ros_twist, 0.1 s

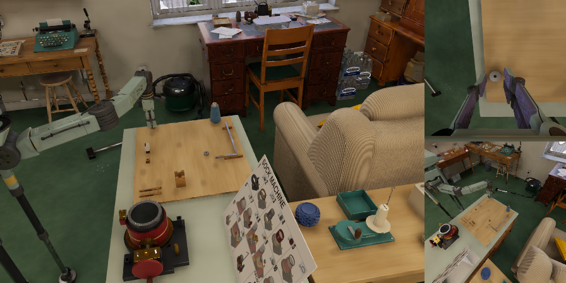R 724 411 51, 0 0 -100, -2 -100 0, 34. Base. Camera 839 -1047 942, 10 80 -59, 98 -17 -5

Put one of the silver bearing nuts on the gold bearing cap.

twist: {linear: {x: 0.000, y: -0.001, z: -0.046}, angular: {x: 0.00, y: 0.00, z: 0.00}}
gripper: {position: 0.034}
cmd_vel: {linear: {x: 0.000, y: 0.000}, angular: {z: 0.00}}
